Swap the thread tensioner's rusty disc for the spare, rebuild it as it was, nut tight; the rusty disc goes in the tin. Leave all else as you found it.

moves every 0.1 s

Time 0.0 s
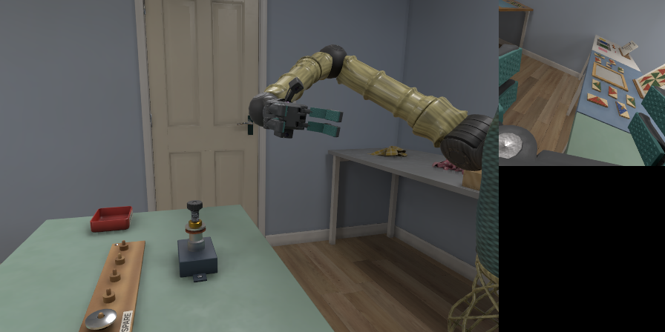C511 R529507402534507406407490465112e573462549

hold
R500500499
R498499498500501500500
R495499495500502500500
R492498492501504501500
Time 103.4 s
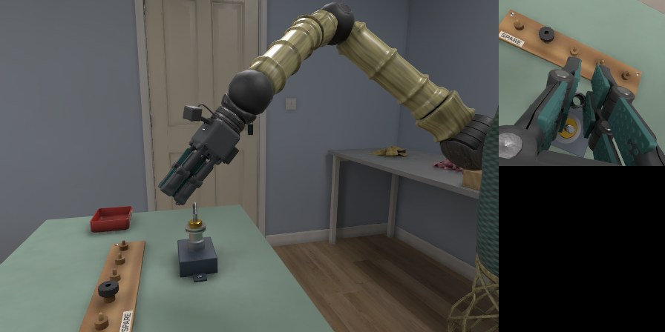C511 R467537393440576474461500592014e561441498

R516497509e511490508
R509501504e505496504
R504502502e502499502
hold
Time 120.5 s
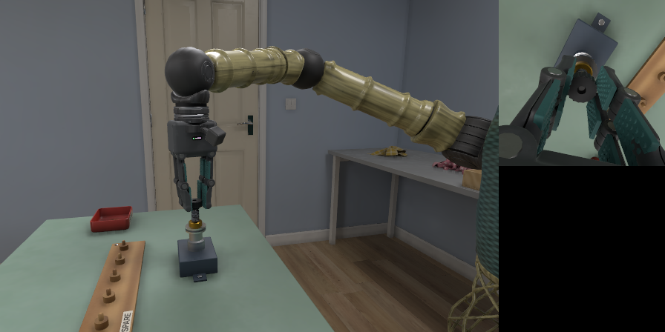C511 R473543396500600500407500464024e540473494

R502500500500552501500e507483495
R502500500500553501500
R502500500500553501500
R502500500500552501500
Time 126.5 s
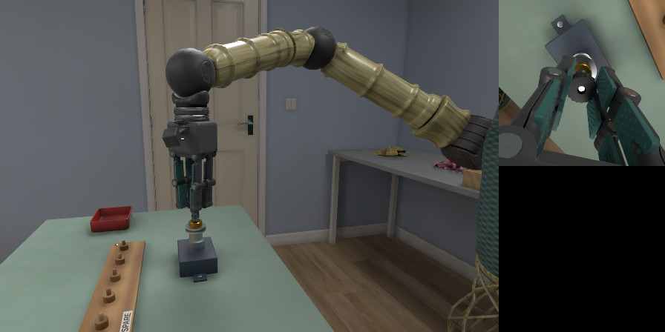C511 R473543396500600499425500566024e546460488

R503500500501554500500
R503500499500555500500
R503500499500555500500e511481483
R503501499501555500500
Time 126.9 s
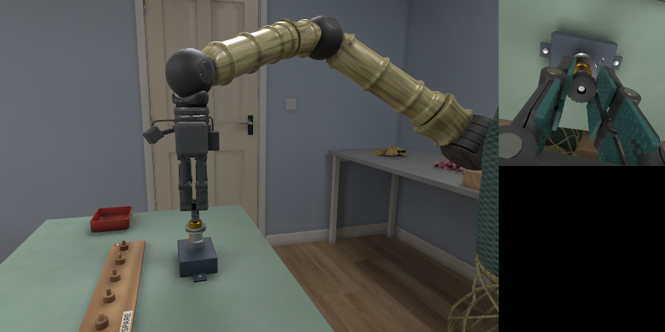C511 R473543396500600499498501600024e550453482

R503501499501555500500
R503501499500555500500
R503501499500550500500
R503501499500541500514e506492490
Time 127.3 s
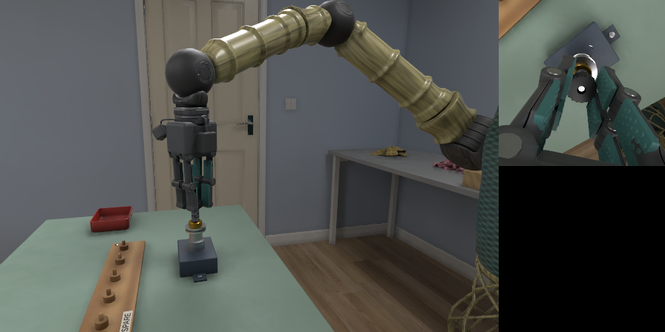C511 R473543396500600500570500571024e555446475

R503500499500513500500e498502503
R503500499500481500500
R503500499500460499500
R502500499500449499500
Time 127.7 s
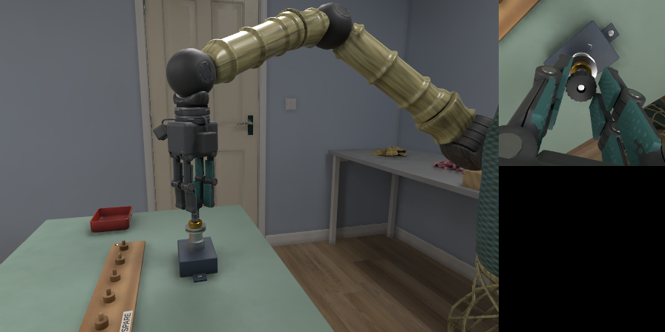C511 R473543396500600500559500581038e553449478

R500501500500445500500
R500501500500444500500
R500500500500444500500
R500499500500445499500
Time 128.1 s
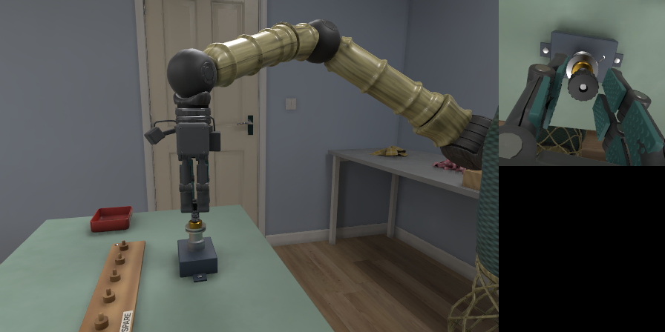C511 R473543396500600500480500598038e548457486

R500500499500445499500
R500500499500445500500
R500500500500446500500
R500500500500447500500e494513507
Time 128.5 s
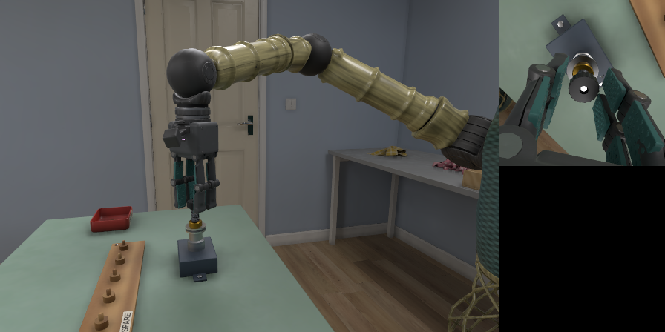C511 R473543396500600500414500551038e544465491

R500500500501447500500
R501500499501447499500
R501500500500448499500
R500500500500448499500
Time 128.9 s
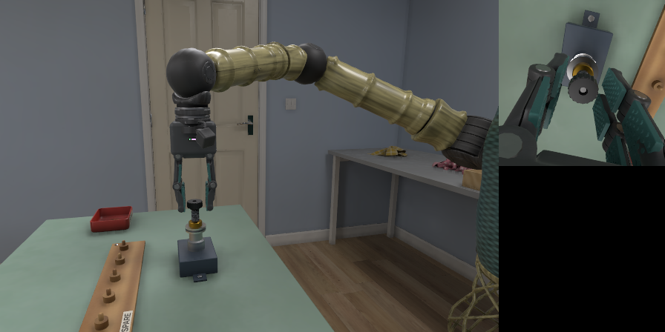C511 R473543396500600500401500484038e541471494

R500500500500448500500
R500500499500448500500
R501500499501447500500
R500500499501448499500
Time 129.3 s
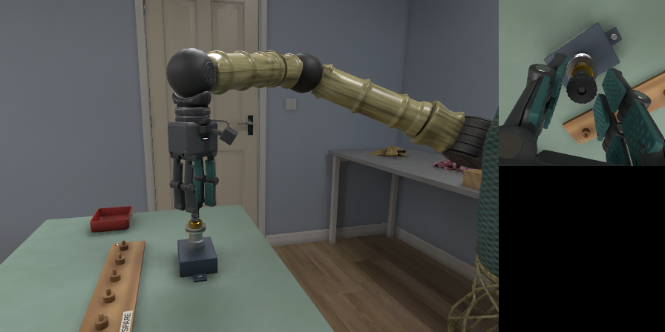C511 R473543396500600500450500413038e539477496

R500500500500447499500
R500500500500448500500
R501500500500450500500
R501499499500455500500
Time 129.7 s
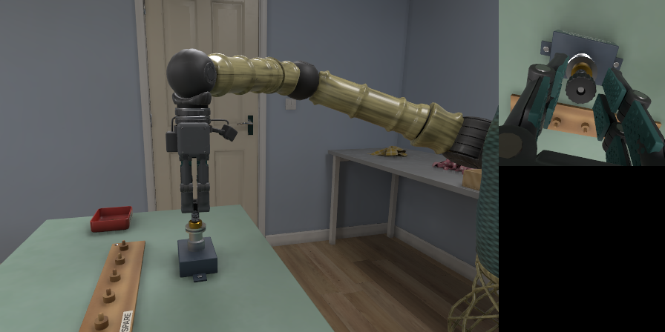C511 R473543396500600500526500403038e537482498

R500500499500464500500
R500500500501480500500
hold
R501500499500500500500
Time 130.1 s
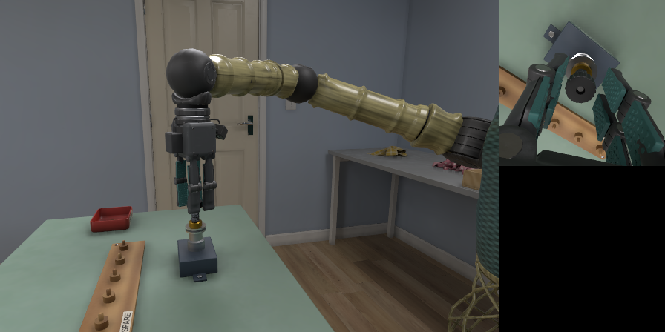C511 R473543396500600500557500418038e537484498

hold
R500500500500505500477
R500499500500520500500
R501499500500534500500e504486497
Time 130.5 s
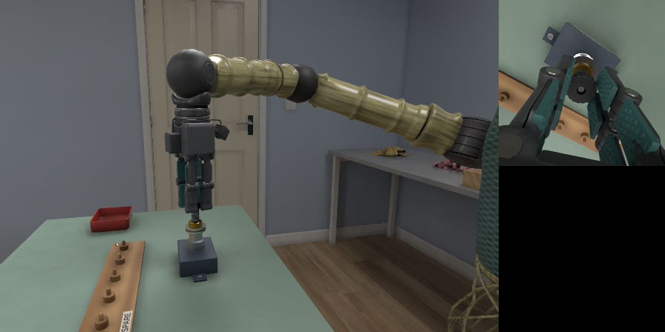C511 R473544396500600500545500411024e537483498

R502499499500544500500e508475493
R502499499500551500500
R502499499500553500500
R502499499500553501500
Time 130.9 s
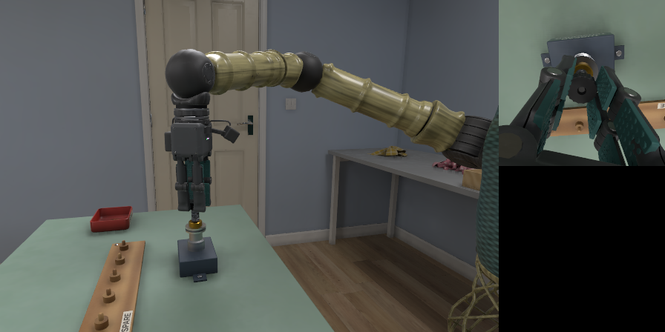C511 R473544396500600500485500401024e539475495

R502499499500552501500e507483494
R502499499500553501500
R502499499500553501500
R502499499499553501500
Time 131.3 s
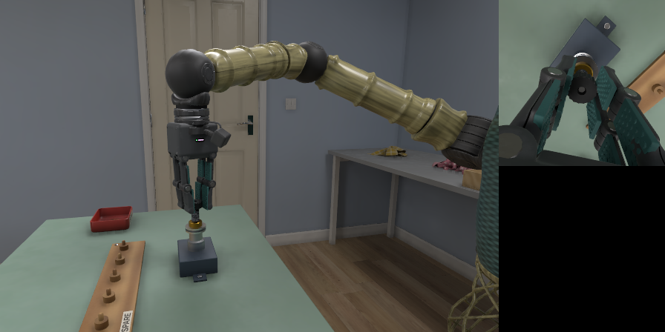C511 R473544396500600501413500450024e542469492

R502499500499553501500
R502499500499553501500e508482492
R502499500500551501500
R502499499500548501500
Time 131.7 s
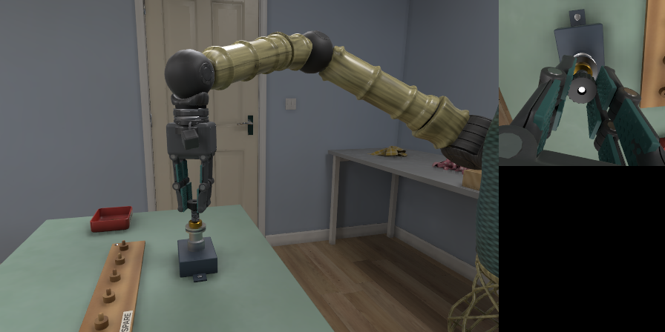C511 R473544396501600500403500525024e545462489

R502499499500548501500e505490495
R502499500500552501500
R502499500500554501500
R503499500501556501500
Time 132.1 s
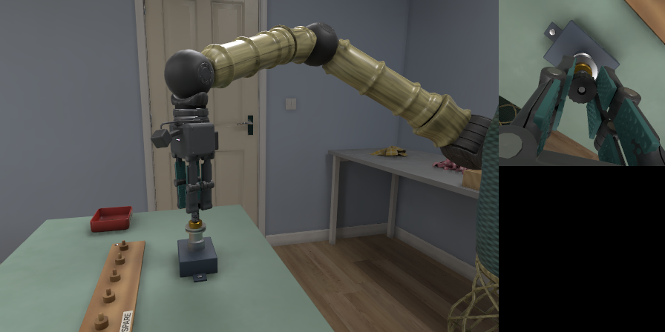C511 R473544396501600499448501585024e547457486

R503499500501556501500
R503499499501555501500e514479480
R503499499501555501500
R503499499501556501500
